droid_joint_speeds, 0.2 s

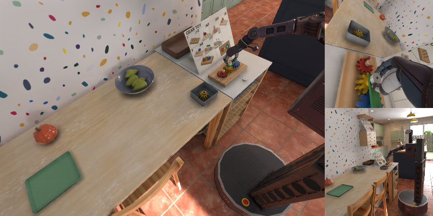R joints 83 45 -104 78 114 -39 -42, 566 -165 98, 0 0 -100, 51 86 0, 19, tips 12 25 104, 20 57 105, 5 56 104, -9 34 53, -18 33 48. Torso joints 628. Base. Camera 54 601 809, 54 -24 -81, -54 -83 -11

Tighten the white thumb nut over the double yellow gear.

[0.61, 0.00, -1.00, 0.64, -1.48, 0.87, 2.82, 0.95, 0.000, 0.000, 0.000, -0.005, -0.004, -0.005, 0.000, 0.000, 0.000, 0.000, 0.000, -0.007, 0.000, 0.005, -0.003, 0.000, 0.000, 0.000, 0.00]
